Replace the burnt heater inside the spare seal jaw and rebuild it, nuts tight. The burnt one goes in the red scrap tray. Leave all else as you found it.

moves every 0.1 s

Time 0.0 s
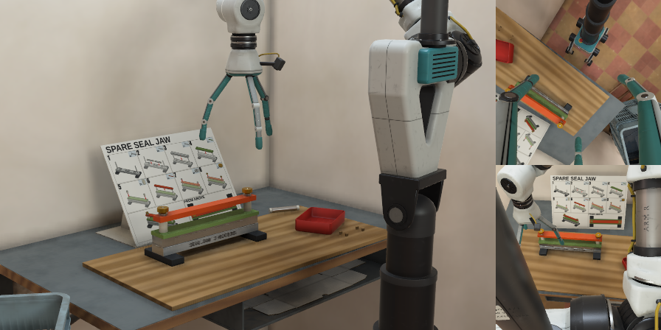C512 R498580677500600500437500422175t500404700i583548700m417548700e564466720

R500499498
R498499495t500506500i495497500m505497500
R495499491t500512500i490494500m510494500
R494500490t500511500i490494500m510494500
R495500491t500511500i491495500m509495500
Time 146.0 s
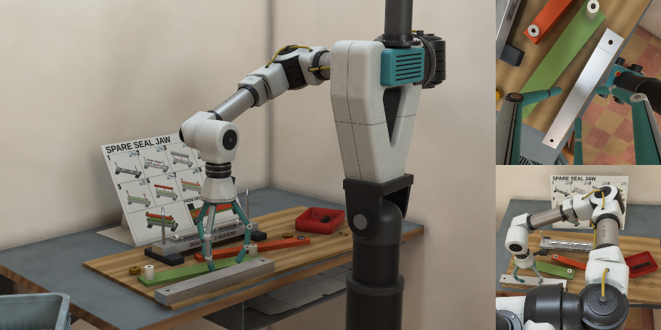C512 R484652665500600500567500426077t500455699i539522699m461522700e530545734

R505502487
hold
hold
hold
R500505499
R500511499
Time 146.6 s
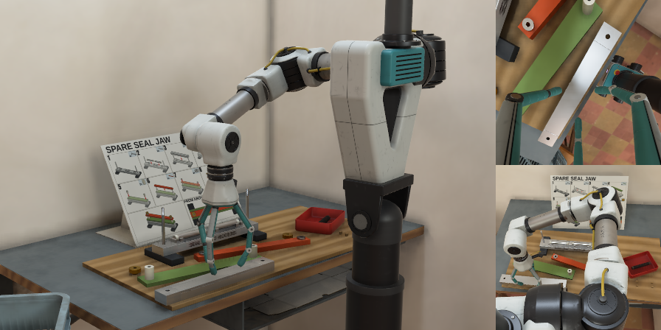C512 R484653663500600500567500426077t500455699i539522699m461522700e529546732

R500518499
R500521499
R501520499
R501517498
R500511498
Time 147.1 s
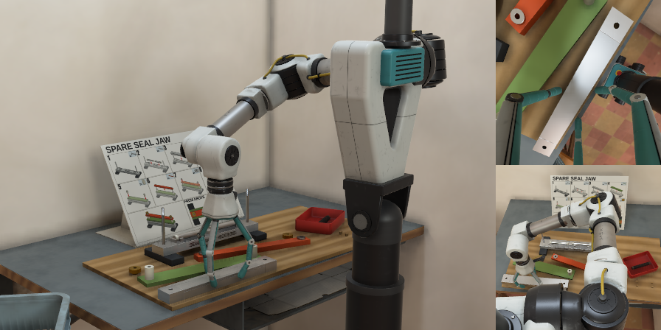C512 R484660663500600500567500426077t500455699i539522699m461522700e528551731

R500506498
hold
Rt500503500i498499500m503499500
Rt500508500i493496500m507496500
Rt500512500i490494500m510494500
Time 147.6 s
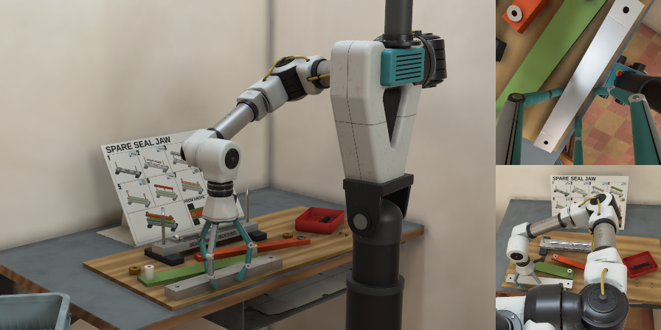C512 R484662663500600500567500426068t500459700i535520699m466520700e528552731

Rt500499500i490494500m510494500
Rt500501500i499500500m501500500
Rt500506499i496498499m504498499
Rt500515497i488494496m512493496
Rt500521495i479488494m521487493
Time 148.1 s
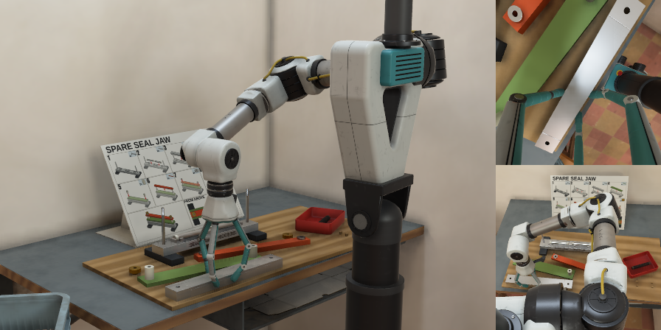C512 R484662663500600500567500426051t500462699i525515698m476515698e528552731

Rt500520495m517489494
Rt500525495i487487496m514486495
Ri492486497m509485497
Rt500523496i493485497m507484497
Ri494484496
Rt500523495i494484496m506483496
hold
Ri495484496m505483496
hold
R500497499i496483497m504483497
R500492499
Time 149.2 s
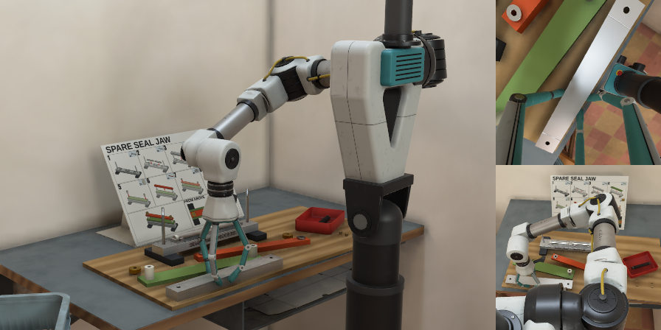C512 R484662663500600500568500426040t500463699i516513697m484514697e528552731

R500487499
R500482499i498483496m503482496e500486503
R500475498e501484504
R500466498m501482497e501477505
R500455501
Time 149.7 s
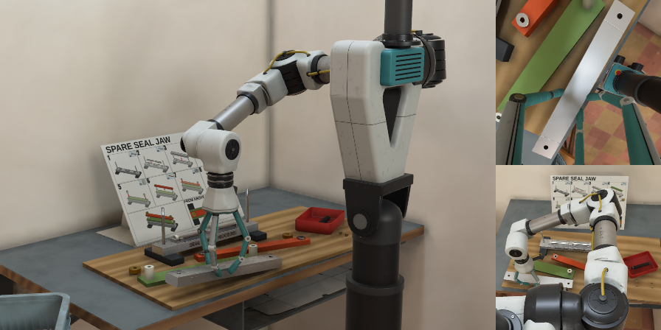C512 R484655663500600500567500426041t500461699i517512698m484513697e528547732

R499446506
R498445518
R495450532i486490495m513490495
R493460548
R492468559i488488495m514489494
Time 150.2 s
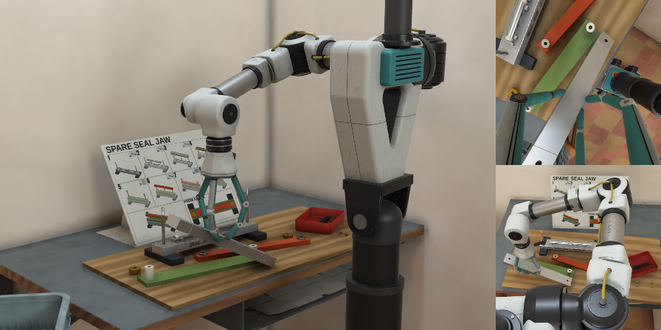C512 R483637669500600500567500426039t500463699i514515697m485514697e535536739

R491473566i494483495m511486494
R491476568i499481496m509486495
R490477569i505479498m508487496
R490477569i509479500m507488497
R489478569i511478500
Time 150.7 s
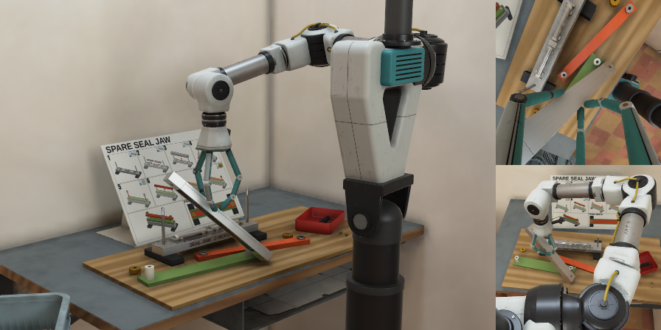C512 R480627698501600498567498426037t500461700i504518694m488513695e550531748

R489478569i512476500m504488498e526490512
R490478566e521491509
R491480559i492500497m509480494e518490507
R493483548t500514497i489508498m514479493
R494490537t500512497i493506499m516481493
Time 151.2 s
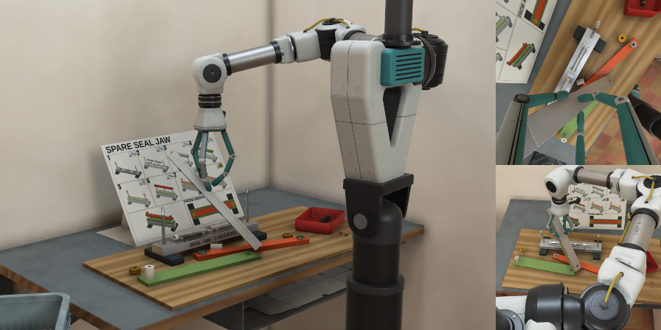C512 R476620722501600499567499426032t500470698i509500693m478518698e558528752

R496499525m519482493
R498509513t499513497m525479490
R500515504t500521495i495497499m520482493
R500518500t500494503i518511507m484509506
R500514499
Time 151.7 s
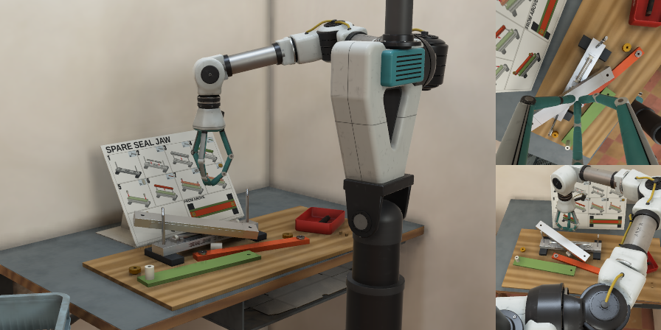C512 R475622731500600500567500426003t500487695i507503694m497500692e559530752

Rm483511506
hold
R501500498
R500499498
hold
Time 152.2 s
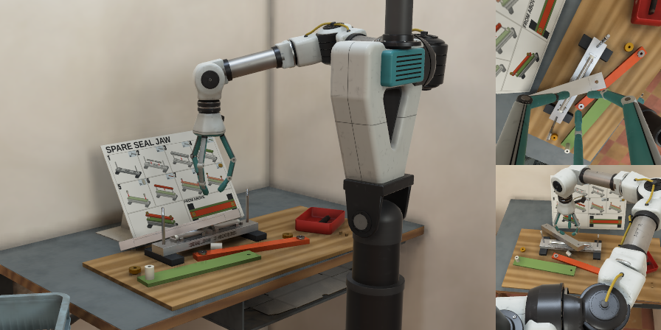C512 R475625731500600500568500426042t500473699i523514699m476514700e559531752

R500498499
hold
hold
hold
hold
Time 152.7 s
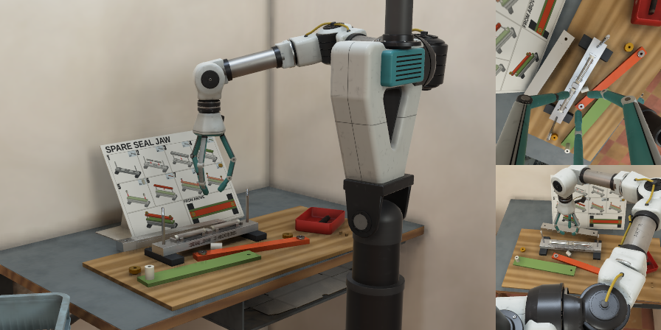C512 R475625731500600500567500426042t500473699i523514699m476514700e559531752

hold
R497502500500501500500t500497500i503501500m498501500
R493507503500502500500t500491500i508504500m493504500
R486515508500503500500t500487500i512507500m488507500
R479522513500503500500t500487500i511507500m488507500
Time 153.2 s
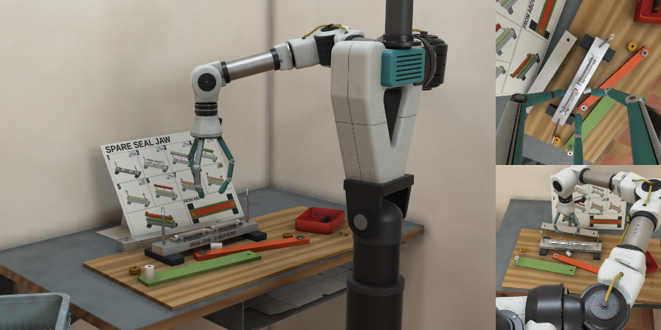C512 R472627733500600500566500425065t500461699i533519700m467519700e557532752

R471531518500503500500i507504500
R465538522501503500500
R462542524501504500500
R461543525501504501500
R464539523501504501500
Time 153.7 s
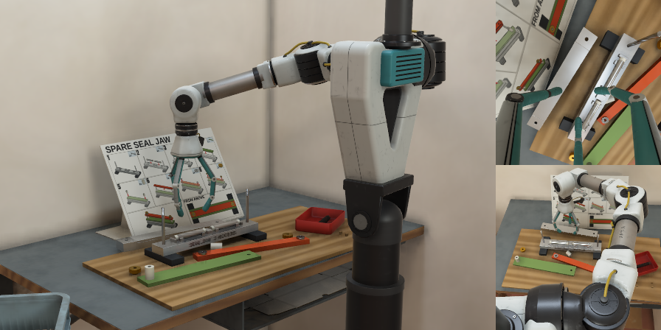C512 R458643742501600499562499422075t500456699i538522699m462522700e545543745

R470533520501504501500
R477525515
R484517510501503501500
R491509505
hold
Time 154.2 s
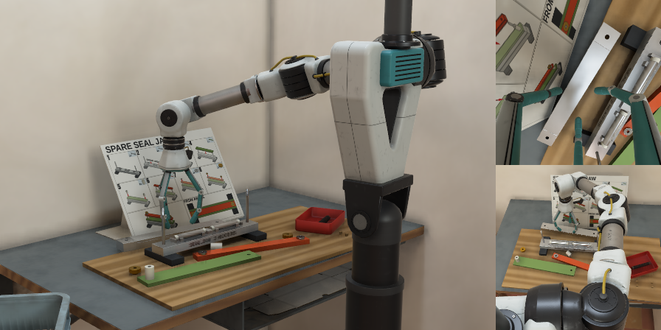C512 R450652748501600499559499419075t500456699i538522699m462522700e535552737

hold
hold
hold
R501504499
R501510499
R501517498
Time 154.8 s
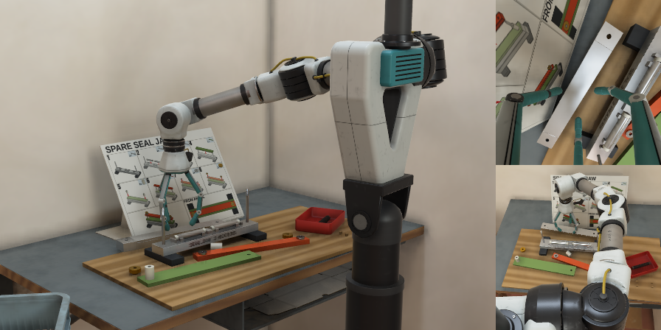C512 R450654748500600500559500419075t500456699i538522699m462522700e534553736

R500521498
R500520498
R500517499
R501511498
hold
